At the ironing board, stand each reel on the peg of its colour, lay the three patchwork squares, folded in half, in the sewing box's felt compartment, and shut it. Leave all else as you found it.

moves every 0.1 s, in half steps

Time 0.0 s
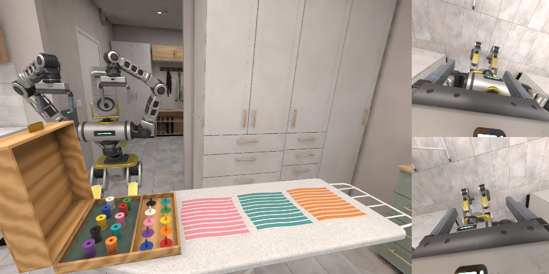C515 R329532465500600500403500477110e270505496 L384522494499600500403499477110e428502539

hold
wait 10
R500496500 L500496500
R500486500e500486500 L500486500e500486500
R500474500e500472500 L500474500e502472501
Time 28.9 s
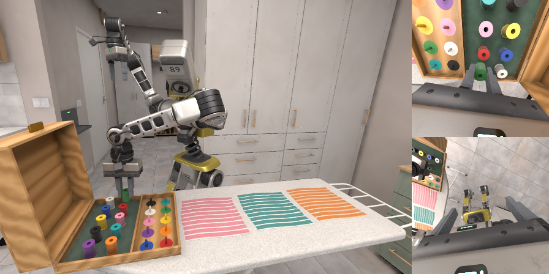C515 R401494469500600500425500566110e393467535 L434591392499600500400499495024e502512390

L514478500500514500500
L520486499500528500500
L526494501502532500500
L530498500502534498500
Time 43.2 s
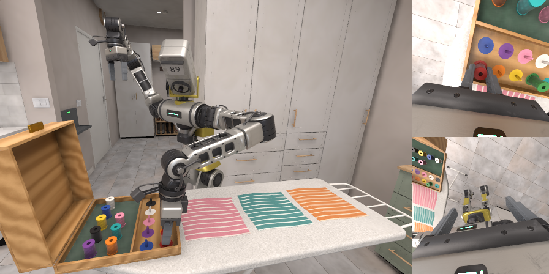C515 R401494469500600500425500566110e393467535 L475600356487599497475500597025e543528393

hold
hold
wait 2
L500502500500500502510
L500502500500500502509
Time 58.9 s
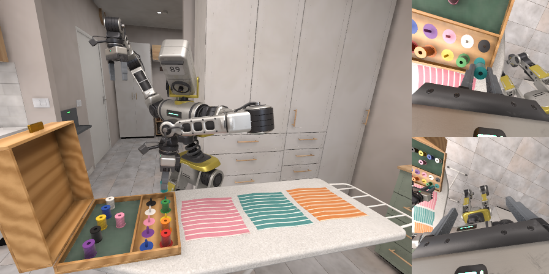C515 R401494469500600500425500566110e393467535 L464588404487599497475500597025e541522393

L503516504
L500516500
L500514498
hold
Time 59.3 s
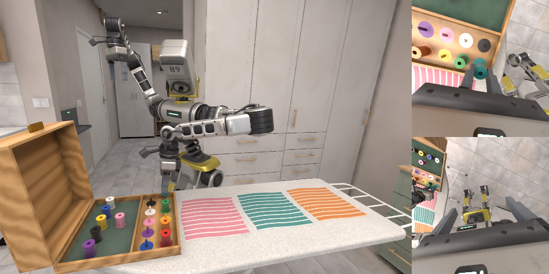C515 R401494469500600500425500566110e393467535 L464592404487599497475500597025e541523393

L500502500
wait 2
L500502500
L500506500
L502508500
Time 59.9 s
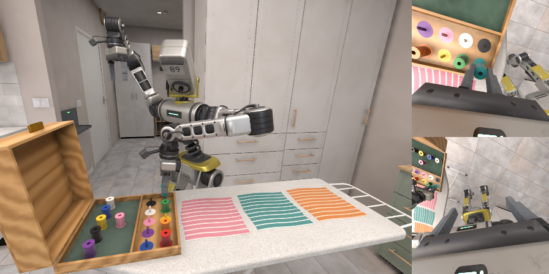C515 R401494469500600500425500566110e393467535 L464592404487599497475500597025e541523393

L504508499
L504508499
L502510500e502496500
L500510500
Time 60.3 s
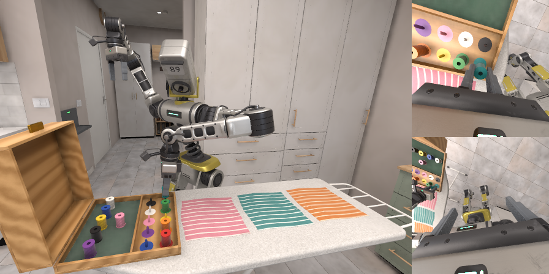C515 R401494469500600500425500566110e393467535 L465594404487599497475500597025e541524393

L498510500
L500512502
L500512500
L500510500
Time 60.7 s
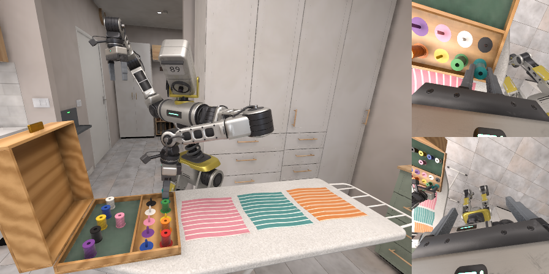C515 R401494469500600500425500566110e393467535 L464596404487599497475500597025e540524392

L500510500
L500510500
L500512500
L500512500
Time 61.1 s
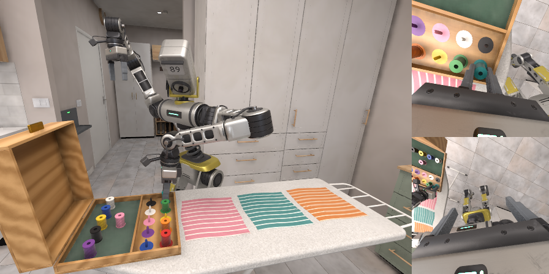C515 R401494469500600500425500566110e393467535 L464599404487599497475500597025e540525392

L500510500
hold
L500502500
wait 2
L500502500500500502510
